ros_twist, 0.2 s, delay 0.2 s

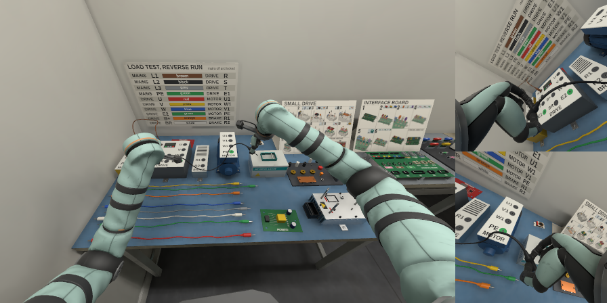R 559 -160 211, -14 25 -96, 88 -41 -24, 2, tips 15 29 90, 16 48 91, 6 38 53. L 567 189 212, 23 19 -95, -95 -16 -26, 2, tips 13 -27 90, 17 -46 93, 6 -37 53. Base. Head -7 36. Camera 134 -11 602, 74 -10 -66, -12 -99 1

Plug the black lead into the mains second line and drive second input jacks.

right_twist: {linear: {x: 0.083, y: 0.209, z: 0.066}, angular: {x: 0.80, y: 0.02, z: -0.43}}
right_gripper: {position: 0.000}
right_thumb: {thumb_x: 0.000, thumb_y: 0.000, thumb_z: 0.000}
right_index: {index_x: 0.000, index_y: 0.000, index_z: 0.000}
right_middle: {middle_x: 0.000, middle_y: 0.000, middle_z: 0.000}
left_twist: {linear: {x: 0.101, y: -0.014, z: 0.065}, angular: {x: -0.86, y: 0.13, z: 0.55}}
left_gripper: {position: 0.000}
left_thumb: {thumb_x: 0.005, thumb_y: -0.020, thumb_z: -0.010}
left_index: {index_x: 0.005, index_y: 0.015, index_z: -0.015}
left_middle: {middle_x: 0.000, middle_y: 0.000, middle_z: 0.000}
cmd_vel: {linear: {x: 0.000, y: 0.000}, angular: {z: 0.00}}
head: {pan: 0.00, tilt: 0.00}
